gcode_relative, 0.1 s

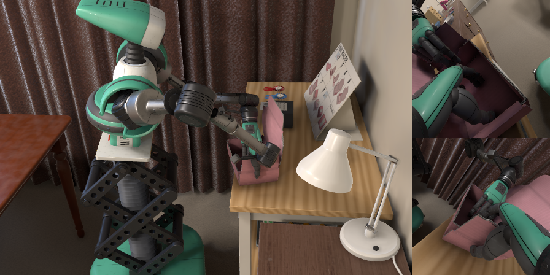R 439 -163 862, 0 29 -96, -5 95 29, 52, tips 15 13 125, 23 80 125, 6 80 125, -10 40 66, -21 40 60. L 425 -34 817, 0 -1 -100, 7 100 -1, 65, tips 17 -4 124, 24 -86 126, 6 -83 125, -10 -40 66, -21 -40 59. Base. Camera 260 -1467 1798, 1 85 -52, 100 -4 -5

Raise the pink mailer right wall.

T1 G91 G1 X0.1 Y-0.7 Z1.4 A-0.1 B-0.2 C0.2 S56.5
T1 M100 (thumb) 0.0 -4.8 0.0
T1 M100 (index) 0.0 4.4 0.0
T1 M100 (middle) 0.0 4.5 0.0
T2 G91 G1 X0.0 Y0.0 Z0.0 A0.0 B0.0 C0.0 S64.7
T2 M100 (thumb) -1.1 -1.2 0.3
T2 M100 (middle) 0.0 -0.9 -0.2
